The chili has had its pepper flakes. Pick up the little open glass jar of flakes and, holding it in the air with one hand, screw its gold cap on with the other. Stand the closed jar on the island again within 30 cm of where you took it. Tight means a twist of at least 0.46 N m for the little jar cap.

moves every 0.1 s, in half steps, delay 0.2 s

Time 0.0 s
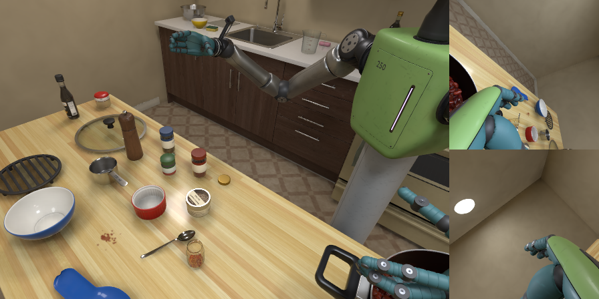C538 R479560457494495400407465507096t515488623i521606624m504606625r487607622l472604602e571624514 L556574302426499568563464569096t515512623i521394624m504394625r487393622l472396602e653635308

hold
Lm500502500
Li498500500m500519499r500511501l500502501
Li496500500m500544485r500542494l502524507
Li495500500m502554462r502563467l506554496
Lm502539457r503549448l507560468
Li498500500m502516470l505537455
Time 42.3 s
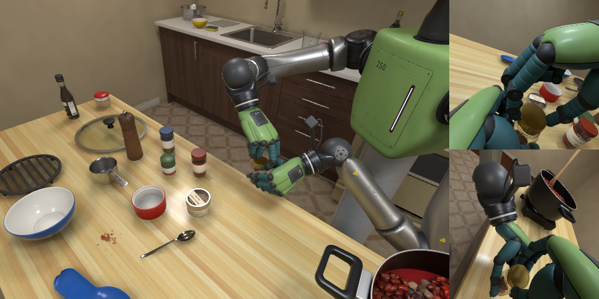C538 R526609379497600497554499416033t515522624i524570625m507570625r490543556l478542551e531586476 L522623379427551546553500585020t515488624i517450625m506455563r490457556l478458551e629649339

R500512500 Lt506462491i507533481
R500500500 L500500500
hold
hold
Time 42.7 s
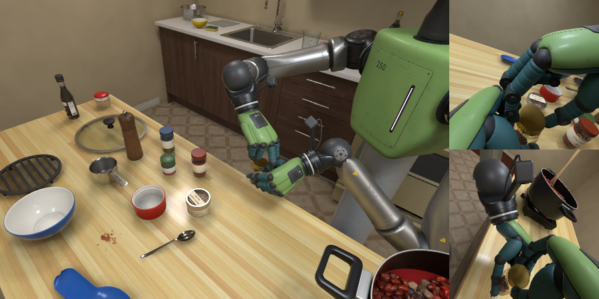C538 R526610379497600497554499416033t514522624i524570625m507570625r490543556l478542551e531587476 L522623379427551546553500585020t514488624i517450625m506455563r490457556l478458551e629649339

hold
hold
Rt503512498m499494498
hold
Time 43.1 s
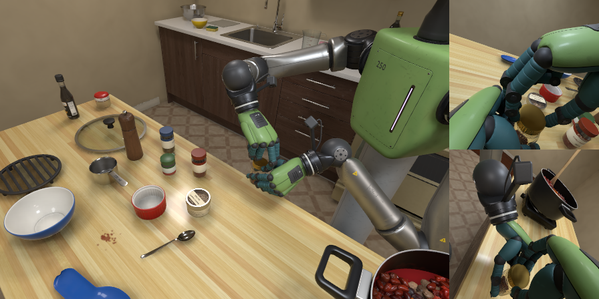C538 R526610379497600497554499416033t514522624i524570625m507570625r490543556l478542551e531587476 L522623379427551546553500585020t515488624i517450625m506455563r490457556l478458551e629649339

R500498500
R500496500
R500496503
R501498506
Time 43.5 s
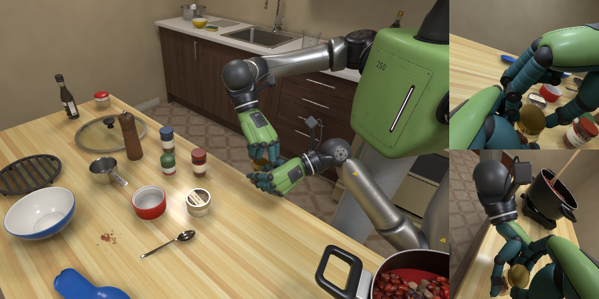C538 R526610379497600497554499416033t516522624i524570625m506569625r490543556l478542551e531587476 L522623379427551546553500585020t515488624i517450625m506455563r490457556l478458551e629649339

hold
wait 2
R500502500t500513497m500496499
R500508500
R500512500
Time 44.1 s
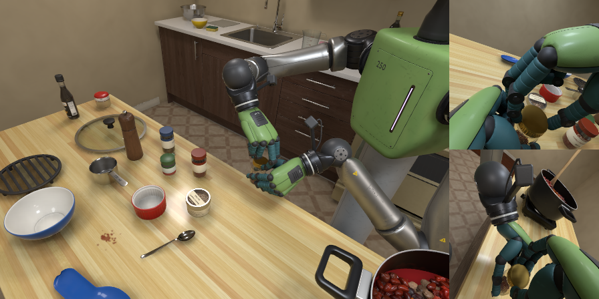C538 R526609380497600497554499416033t516521624i524570625m506569625r490543556l478542551e531587477 L522623379427551546553500585020t516488624i517450625m506455563r490457556l478458551e629649339

R500512500
R500512500
R500512500
R500498500
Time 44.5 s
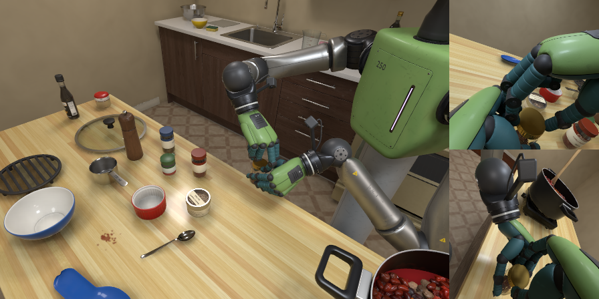C538 R526612380497600497554499416033t515522624i524570625m506570625r490543556l478542551e532588477 L522623379427551546553500585020t515488624i517450625m506455563r490457556l478458551e629649339

R500496500 L500498500
hold
hold
hold
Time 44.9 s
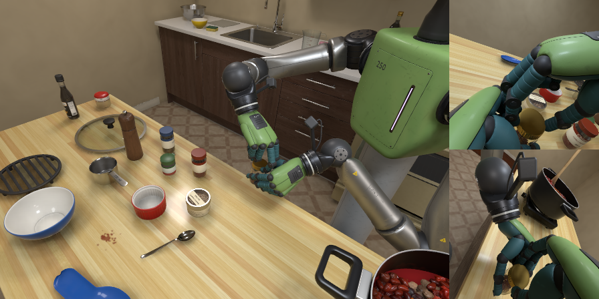C538 R526611380497600497554499416033t515522624i524570625m506570625r490543556l478542551e532588477 L522623379427551546553500585020t515488624i517450625m506455563r490457556l478458551e629649339

hold
R500500500500502500500
R500502500500522500500
R500502500501544498500
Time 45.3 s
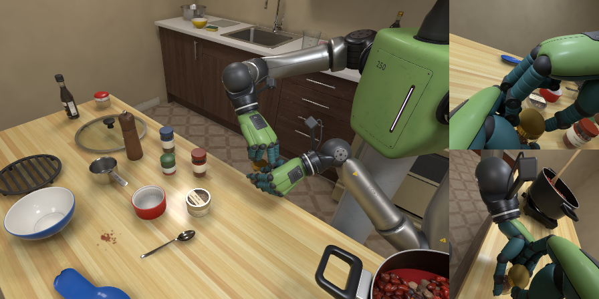C538 R526612380497600497554499416033t515522624i524570625m506570625r490543556l478542551e532588477 L522623379427551546553500585020t515488624i517450625m506455563r490457556l478458551e629649339

R502502501500566497500
R502504501498584499500t503512498i498492498m500495498
R502502501497592498500
R500502500497592498500
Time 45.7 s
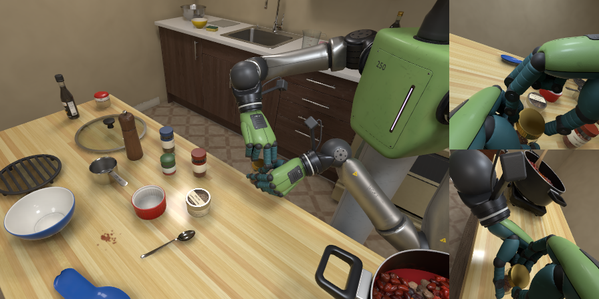C538 R526612380497600498518499402033t514522624i524570625m506570625r490543556l478542551e533588484 L522623379427551546554500584020t515488624i517450625m506455563r490457556l478458551e629649339

R500502500498592499500
R500502500500592497500
R500504500498592496500
R500504500498592499500
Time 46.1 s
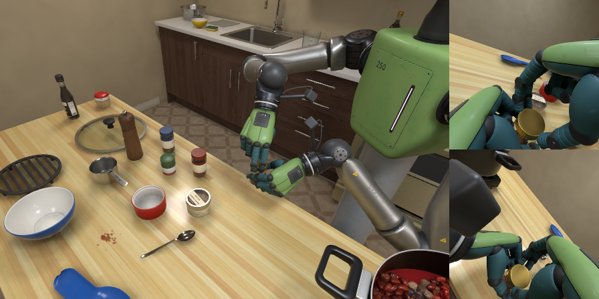C538 R526612380497600498451497413033t514521624i523570625m506570625r490543556l478542551e533588484 L522623379427551546553500584020t515488624i517450625m506455563r490457556l478458551e629649339

R500502500501592498500
R501502498500592497500
R501502498500592497500
R503504500502592497500
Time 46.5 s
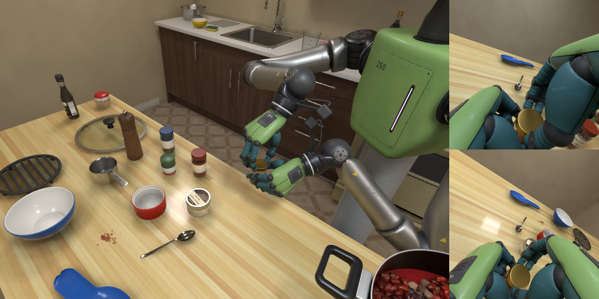C538 R526612380498600496406496465033t514521624i523570625m506569624r490543556l478542551e532591469 L522623379427551546553500585020t515488624i517450625m506455563r490457556l478458551e629649339

R504504498502592497500
R502502501502594497500t507513498
R500502500501594496500
R500500500501594496500
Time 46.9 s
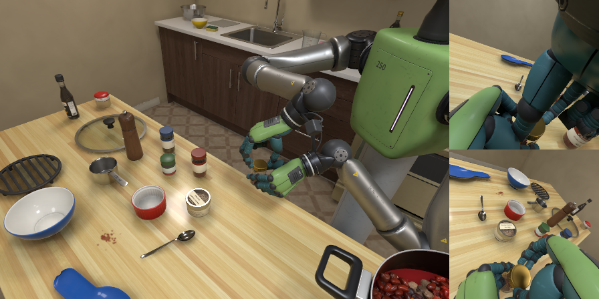C538 R526612380497600496405498532033t511522624i523570625m506570625r490543556l478542551e529568454 L522623378427551546554500584020t514487624i517450625m506455563r490457556l478458551e630649338

R500500500501592496500
R501500498501588496500
R501500498500574497500
R501502498500554497500
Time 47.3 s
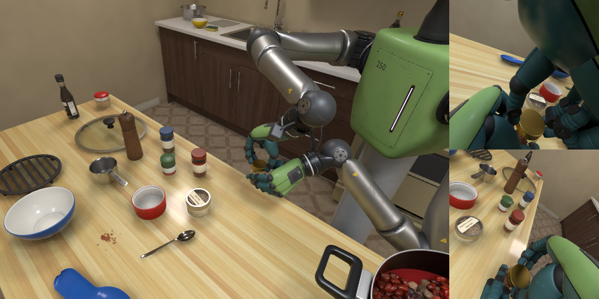C538 R526612380496600496448501585034t515521624i523570625m506570624r490543556l478542551e533553441 L522623379427551546554500584020t515487624i517450625m506455563r490457556l478458551e629649339

R501500498500526497500
R501500498 L502498501
hold
R501502498501500498500
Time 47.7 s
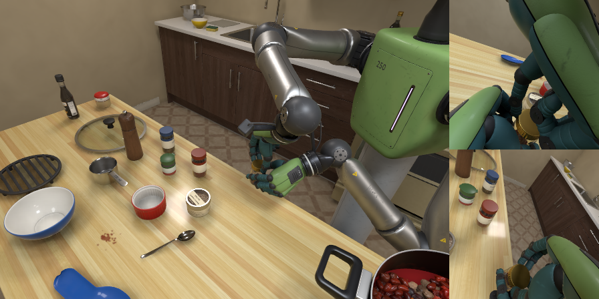C538 R526612380496600497478502597033t515521624i523570625m506570625r490543556l478542551e534551439 L522623379427551546553500585020t515487624i517450625m506455563r490457556l478458551e629649339

hold
hold
R500500500500500500500t502508499i500495499m500497500
Rt500501500i500499500m500499500
Rt500499500i500501500m500501500
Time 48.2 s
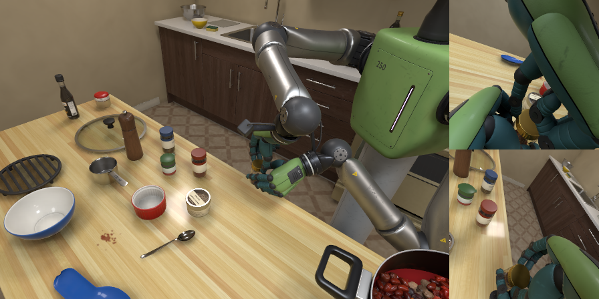C538 R526612380496600497478502598034t515521624i523570625m506570625r490543556l478542551e534551438 L522623379427551546553500585020t515487624i517450625m506455563r490457556l478458551e629649339

Rt500499500i500502500m500502500
Rt501498500i500502500m500502500
Rt501498500i500503500m500503500
Rt501496500m500503500
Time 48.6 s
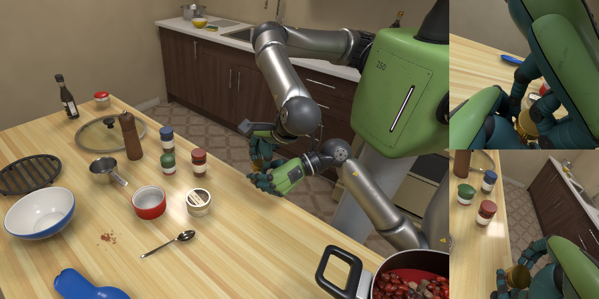C538 R526612380496600497478502598038t514519625i523572625m506572625r490543556l478542551e534551438 L522623379427551546553500585020t516488624i517450625m506455563r490457556l478458551e629649339

hold
Rt501496500
hold
R500496500
R500490500t501496500
R501486498501492498500e504476501
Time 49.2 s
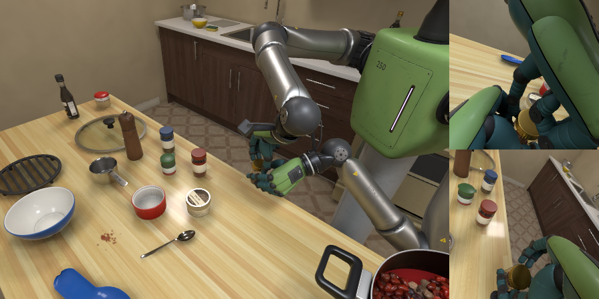C538 R526612380496600497478502597043t515517624i523574625m506575625r490543556l478542551e534551438 L522623379427551546553500585020t516488624i517450625m506455563r490457556l478458551e629649339

R501488498501468498500e503470507
R500492500502442501500t501500500e498478520
R499496502500418503500t500502500i500501500m500501500r500498503l500498504e500456532
R499500502502404501500t499503500i500502500r501497504l500499503e506438541 Lt505462490i507532482
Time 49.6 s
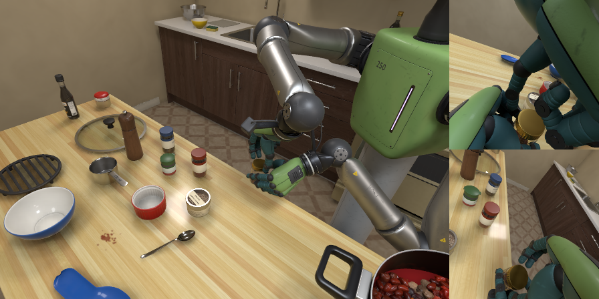C538 R526609380497600497462501592046t516513624i523574625m506575625r490543556l478542551e535546440 L522623379427551546553500585020t516488624i517450625m506455563r490457556l478458551e629649339

R500500503503398502500m500501500r500500505l501498505e501448554
R500500503503398502500m500501500r500500503l501499503e490482569
R502500501503396502500t500501500
R502502501503396502500r500500502l500500502
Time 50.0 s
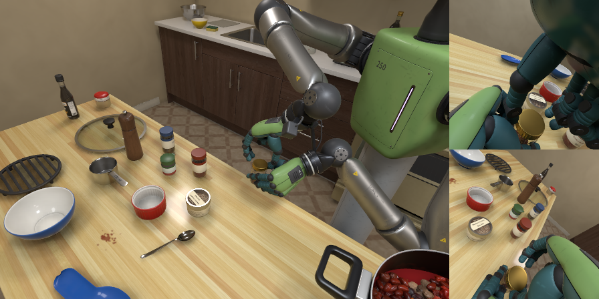C538 R526609380497600498410498543045t516517624i523576625m506576625r490541561l478540555e534536452 L522623379427551546553500585020t516487624i517450625m506455563r490457556l478458551e629649339

R502502501502396501500t497498500r500500502e492502597
R502502501502398501500t497496500r500500502l500500502e497506598
R500498500500398503500t499498500r500500502e502512594
R498498499502402501500l501500501e504514584
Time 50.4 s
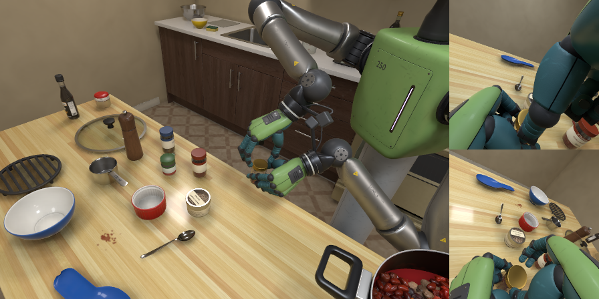C538 R526609380496600499406496466044t515518624i523576625m506576625r490541563l478539558e533537472 L522623379427551546553500585020t516487624i517450625m506455563r490457556l478458551e629649339

R499500502500414500500t501500500r500499501l501500501e506512561
R498500499500422500500r500499501e504508542
R498500499500428500500e503510527
R497500500500432500500e496524519
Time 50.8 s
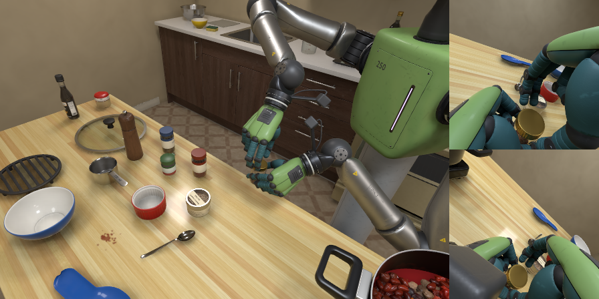C538 R527609380495600499451496413045t515516624i523576625m506576625r490541565l479539559e534538485 L522623379427551546553500585020t516487624i517450625m506455563r490457556l478458551e629649339

R498498499500436500500e490552515 Lt503462490
R497498498500436500500e483584507
R498502499502438501500e485584497
R500504500502450501500e490556490
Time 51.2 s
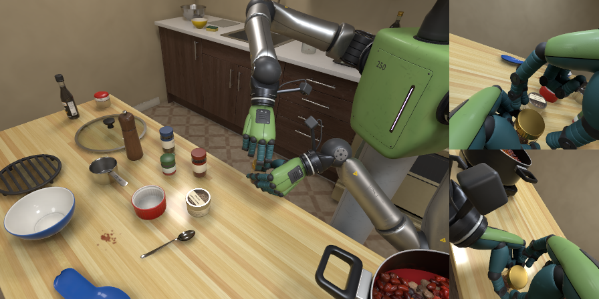C538 R526609380495600498500498400045t515516624i523576625m506576625r490540566l479539559e532549488 L522623379427551546553500585020t516487624i517450625m506455563r490457556l478458551e629649339

R500502500500474500500e496522492
R500500500500492500500
hold
hold
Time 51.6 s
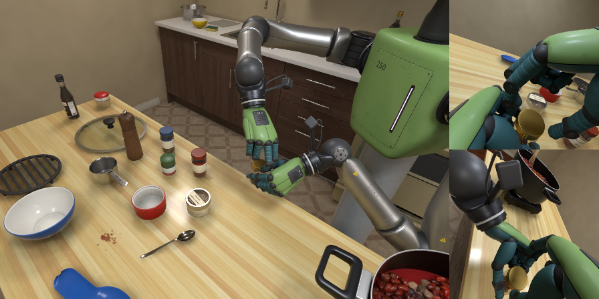C538 R526609380496600497529498404045t515516624i523576625m506576625r490540566l479539559e531556487 L522623379427551546553500585020t515487624i517450625m506455563r490457556l478458551e629649339

R500504500506500502500
R503508500509500504500
R503508500506500502500
R501508498
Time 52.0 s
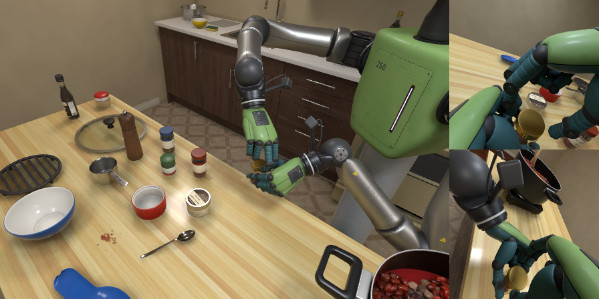C538 R526610380495600500529502404045t515516624i523576625m506576625r490540566l479539559e530555485 L522623379427551546553500585020t515487624i517450625m506455563r490457556l478458551e629649339

R500510500
R500508500
hold
R500506500m501502501
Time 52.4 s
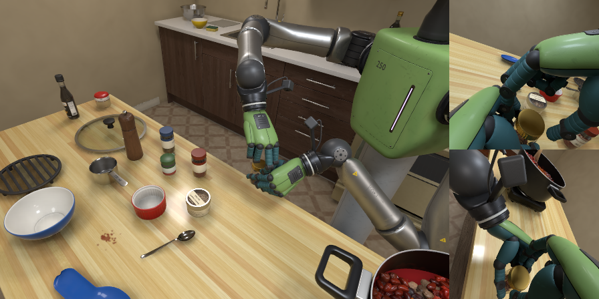C538 R527611380494600501529503404045t515516624i523576625m506576625r490540566l479539559e530556485 L522623379427551546553500585020t515487624i517450625m506455563r490457556l478458551e629649339

Rt500505500i500496500m500496501
hold
Rt500505500i500496500m500495500
Rt500499500i500496500m500495500
Ri500496500m500499500
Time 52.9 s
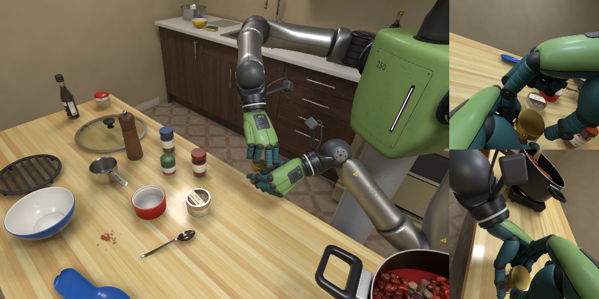C538 R527612380494600501529502404038t515520624i523573625m506572625r490540566l479539559e530556485 L522623379427551546553500585020t515487624i517450625m506455563r490457556l478458551e629649339

Ri500496500
Ri500496500m500501500
Rt500507499i500498499m500497499
Rt501521496i499492498m500490497r500500498l500500498
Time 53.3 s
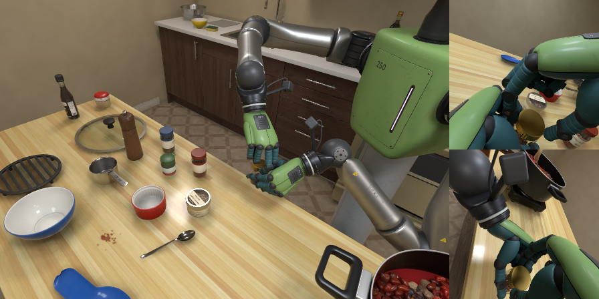C538 R527612380494600501529503404036t515518624i524569625m506570625r490540566l479539559e530556485 L522623379427551546553500585020t514487624i517450625m506455563r490457556l478458551e629649339

Rt503532491i498486496m499485495r500500497
Rt503534488i498484495m499483493r500500497l501500497
Rt503535488i498483495m499482493r500500497
Rr500500497l501501498
Rr500500497l500500498
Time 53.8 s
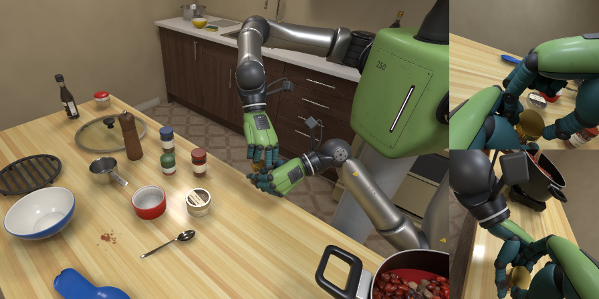C538 R527612380494600501529503404031t516522624i524568625m505569625r490540562l479539556e530556485 L522623379427551546553500585020t514487624i517450625m506455563r490457556l478458551e629649339

Rr500500497l500500498
R499502502500516500500
R499504502499544502500r500501498l500501498
R499504502499564502500
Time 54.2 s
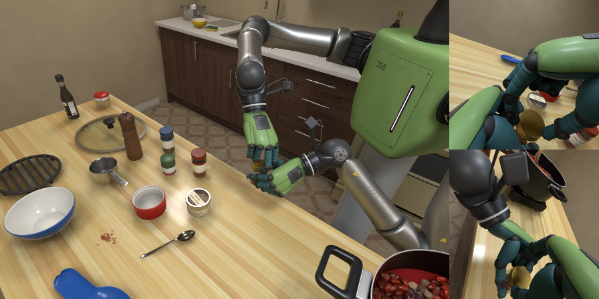C538 R527612380494600502524503403031t515522624i524567625m505569625r490540559l479540554e530555485 L522623379427551546553500585020t514487624i517450625m506455563r490457556l478458551e629649339

R499504502497568500500 Lt507463491
R499504502497570500500r499501499l500501499
R500504503499570502500
R500504503499554502500e503480482
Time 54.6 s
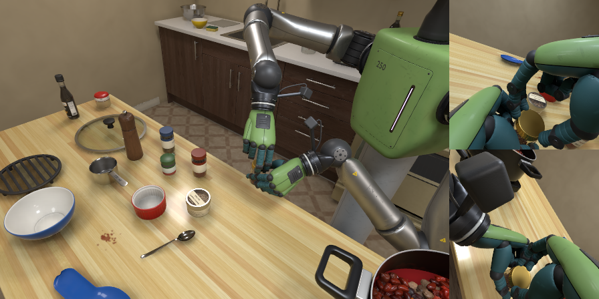C538 R526612380495600502476501403031t515522624i524567625m505569625r490541557l479541552e532545486 L522623379427551546554500584020t514487624i517450625m506455563r490457556l478458551e629649339

R499504502499528502500r500501499l500501499e500490490
hold
hold
hold
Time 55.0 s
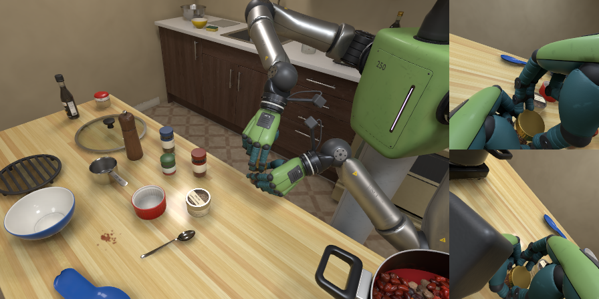C538 R526611380494600502453499412031t515522624i524567625m505569625r490542556l478542551e532543483 L522623379427551546553500585020t514487624i517450625m506455563r490457556l478458551e629649339

R500504503500514500500
R500504503500528500500
R500504503499532502500
R499504502499532502500
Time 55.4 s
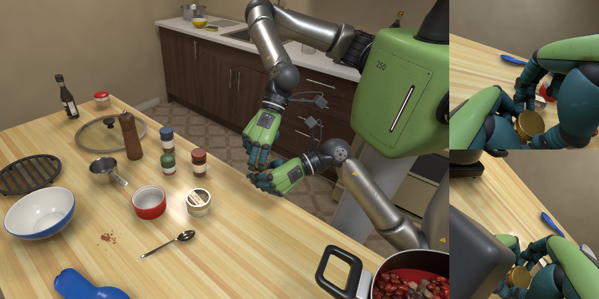C538 R527611380495600501444498417031t513522624i524567625m505569625r490542556l478542551e532543482 L522623379427551546554500584020t514487624i517450625m506455563r490457556l478458551e629649339

R499504502500534500500
R500504503500532500500
R500504503500524500500t510534488m500481493r500501499
R499504504500518500500e499494484
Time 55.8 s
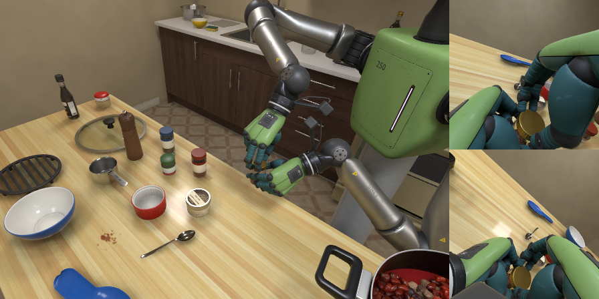C538 R527611380494600501427496432030t509523624i524566625m505570625r490542556l478542551e531543478 L522623379428551546554500584020t513487624i517450625m506455563r490457556l478458551e629649339

R498506503503514500500 Lt510462490
R500506503503512500500t507531488i497485495m500481492
R500506503500512500500
R499506504500512500500 Lt514462490i507531482
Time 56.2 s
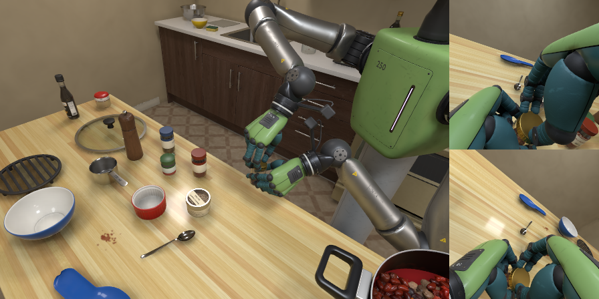C538 R527611380495600501420497440022t510528623i524563624m506568625r490543555l478542551e532542475 L522623379427551546554501584020t510487623i517450625m506455563r490457556l478458551e629649339

R499506504500512500500
R500508503502514501500
R500508503502512501500 Lt514462490i507530483
R499506504500512500500t512531488
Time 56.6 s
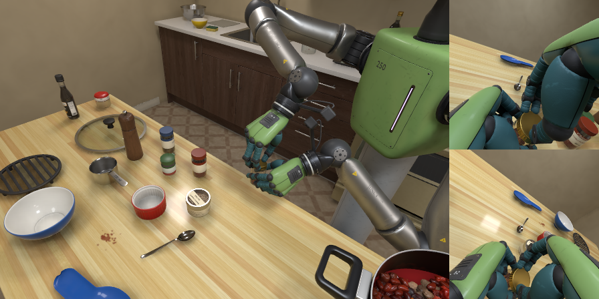C538 R527611380495600501416496447022t508528623i524562624m507568625r490543555l478542551e531542473 L522623379427551546554501584019t511487623i517451625m506455563r490457556l478458551e629649339

R499506504500512500500
R499508504500514500500
R500508503500522500500t514531488i498487496m498480492
R501506506500528500500 Lt516461490i507529484
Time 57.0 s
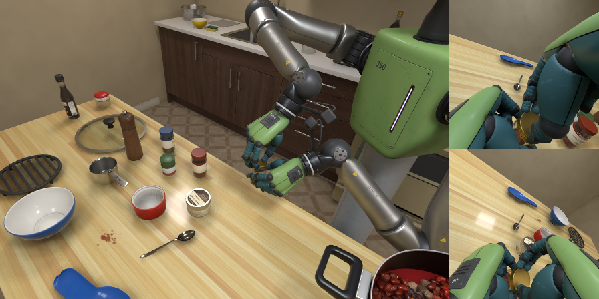C538 R526611380495600501412496454022t506528623i524562624m508568625r490543555l478542551e531542472 L522623379427551546554501584020t511487623i517451625m506455563r490457556l478458551e629649339

R502506504500526500500t516532488
R500508503500518500500
R500500500500492500500 L500500500500500500500
Rt518532487m497478491
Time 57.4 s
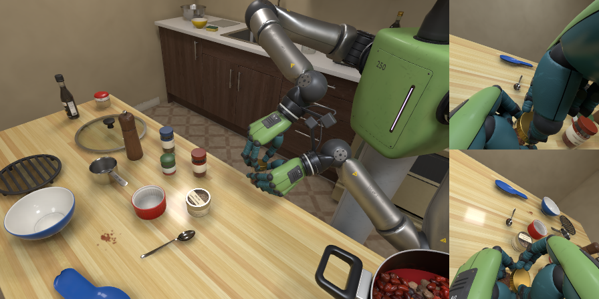C538 R526611380495600501405495468021t505529622i525561624m508568626r490543555l478542551e531542467 L522623379428551546554501584020t511487623i517450625m506455563r490457556l478458551e629649339

R499502504500498500500
Rt510530488i497488495m498481492
hold
Rt508527490i497489496m498483493r500500501
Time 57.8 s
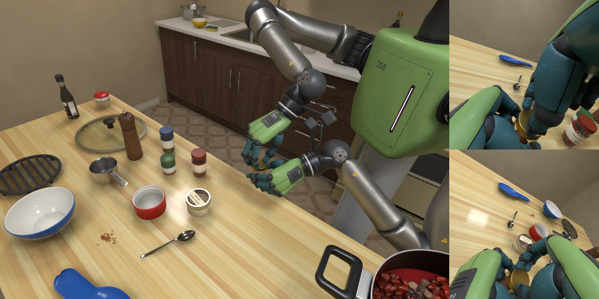C538 R526610379494600501408495462020t510529623i525561624m507567626r490543555l478542551e531542469 L522624380428551546555502584020t517487624i517450625m506455563r490457556l478458551e630649338

R502506501t507513497i499499499m498492497r500499504l500500502
R500504503t506495501i500510501m499504499r500498508l501497505 Lt508462490m500500499
R502504504t506488502i501515501m499509500r500498505l501497507
R502502504t505485502i500515501m500510500 Lt505462490
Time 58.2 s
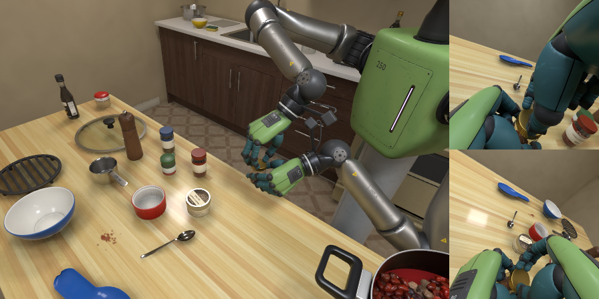C538 R526610379495600501407495463021t511530623i524564625m507568625r490542560l478541553e531542469 L522624379427551546554502584020t520487624i517450625m506455563r490457556l478458551e629649339

R502500501t503484501i499507500m500506500r500500502l500500504
R500498500t502489500r500500502l500500502 Lt502463490i507530483
R501494498t501494500r500500502 Lt500463491
R503492500500490500500r500500502
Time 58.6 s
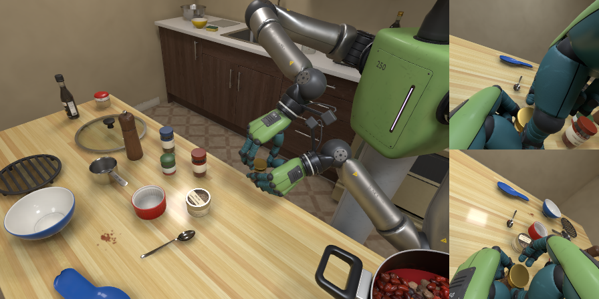C538 R526610380495600501407496463045t516517624i524577625m506577625r490541564l478539559e531542469 L522623379427551546554501584019t523487623i517450625m506455562r490457556l478458551e629649339

R503492500500470500500e502494528
R502494501503446500500t500497500e503498548
R500498500504424498500t499499500e504506564 Lt500463491i507531483
R500500500504414498500t499503500e505510562
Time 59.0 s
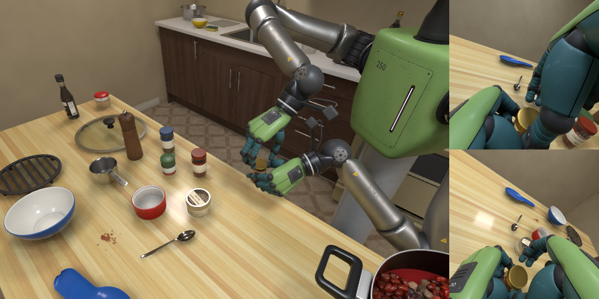C538 R527608380494600502418496443049t516513624i523577625m506577625r490541566l478539559e532541475 L522623379427551546554501584019t522487623i517450625m506455562r490457556l478458551e629649339

R499498502501416498500e508500547
R500498500501422498500e506500533 Lt500463491i507532482
R498498499501426498500t500502500
R498498499501428498500t500501500
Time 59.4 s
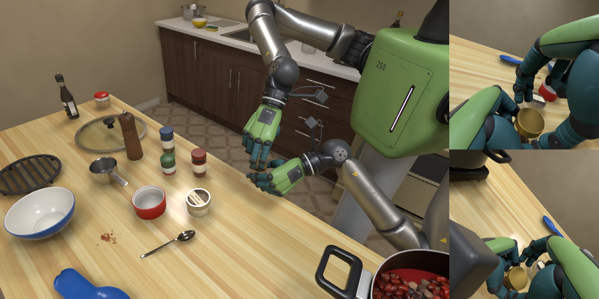C538 R527608380494600502466500406046t515516624i523577625m506577625r490541566l478539559e533541485 L522623379427551546554501584019t520487624i517450625m506455562r490457556l478458551e629649339

R498498499501432498500e485574504
R500500500501438498500e485582494
R499504502501450498500 Lt501463491
R500502500500472500500
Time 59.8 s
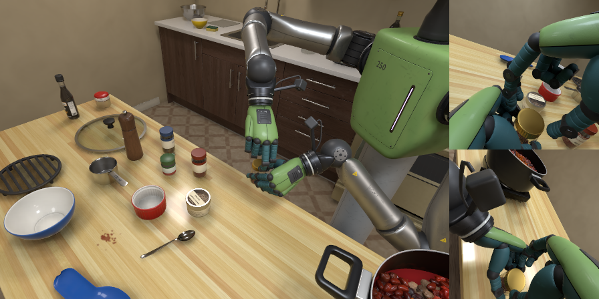C538 R527608380495600501516502401045t515517624i523577625m506577625r490541566l478539559e531554486 L522623379427551546554501584019t518487624i517450625m506455562r490457556l478458551e629649339

hold
hold
hold
R499502502501500498500
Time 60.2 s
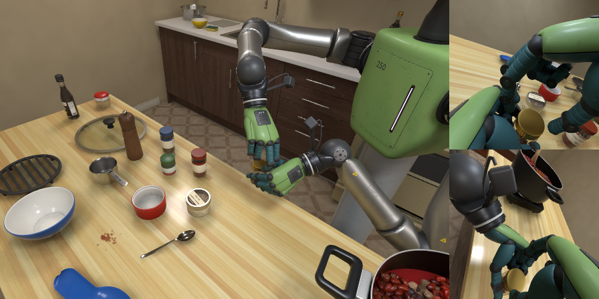C538 R527609380495600501528502404045t515517624i523577625m506577625r490541566l478539559e530557485 L522623379427551546554501584019t516487624i517450625m506455562r490457556l478458551e629649339

R498504503499500494500
R498506503499500494500
R498508503
R500508500
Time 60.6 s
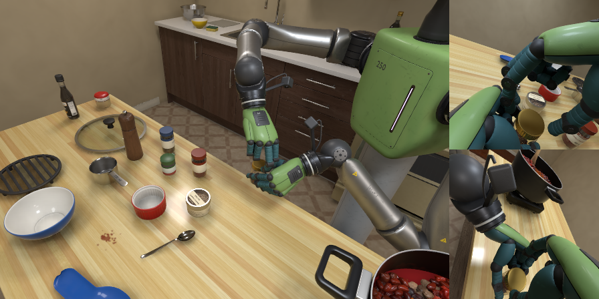C538 R526609380497600500528501404045t515517624i523577625m506577625r490541566l478539559e530559485 L522623379427551546554501584019t516487623i517450625m506455562r490457556l478458551e629649339

R500508500
R500508500
R500510500
R500498500m500500501
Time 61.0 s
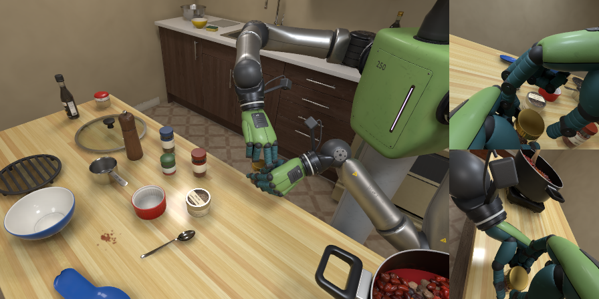C538 R526611380497600500528501404045t515517624i523577625m506577625r490541566l478539559e530560485 L522624379428551546554501584019t516487623i517450625m506455562r490457556l478458551e629649339

Lt502463491
hold
hold
hold
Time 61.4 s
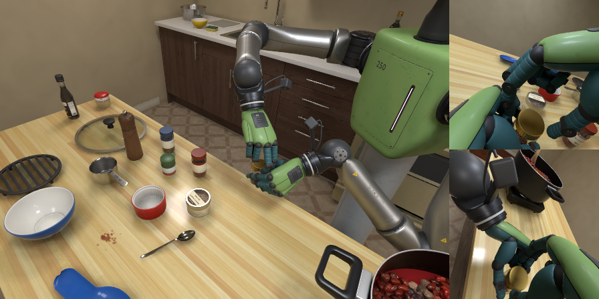C538 R526611380497600500528501404045t515517624i523577625m506577626r490541566l478539559e530560485 L522623379427551546554501584019t515487623i517450625m506455562r490457556l478458551e629649339

hold
R502500501500496500500t500502500m500499500 L500500500
R502500501500484500500t500506499i500497500m500496499r500500499l500500499
R502500501500474500500t500501500i500499500m500499500r500500501l501500500
